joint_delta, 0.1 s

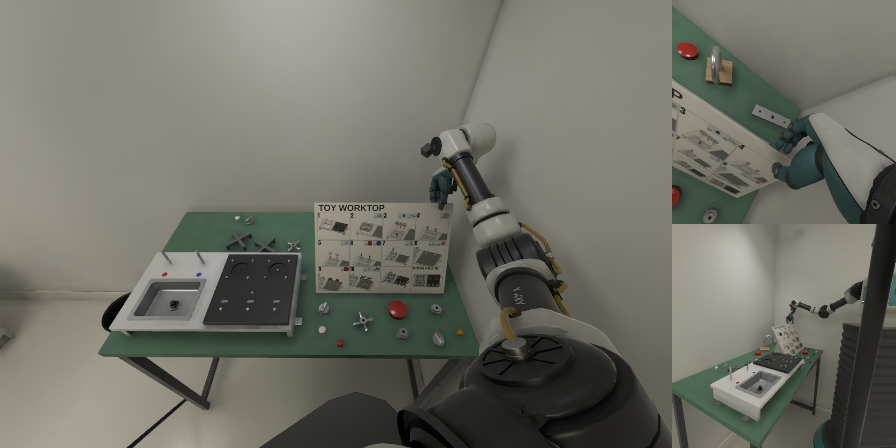R joints 33 53 70 41 -92 12, 434 -619 1064, -29 17 -94, 81 -47 -34, 21, tips 15 29 124, 24 65 125, 6 65 125, -10 40 66, -21 39 59. Torso joints 462. Base. Head -30 44. Camera 62 -48 1568, 62 -36 -70, -50 -87 0

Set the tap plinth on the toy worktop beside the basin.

R478504510511512510499t500499500i500499500m500501500r500500500l501500500 B500500500 E501500
